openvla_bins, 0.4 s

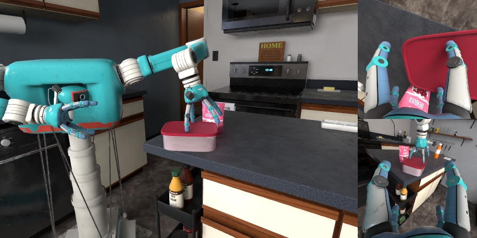R -297 -1 700, 98 9 15, 3 75 -66, 126, tips 0 -73 123, 73 0 123, 0 73 123, -73 0 123. L 89 5 738, 33 93 17, -83 37 -43, 126, tips 0 75 123, 73 0 123, 0 -73 123, -76 0 122. Camera 299, -2 -96 -27

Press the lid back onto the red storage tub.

128 128 128 128 128 128 255 128 128 128 128 128 128 128 128 128 128 128 128 173 130 111 126 149 124 242 128 127 129 128 128 128 128 128 128 129 128 129
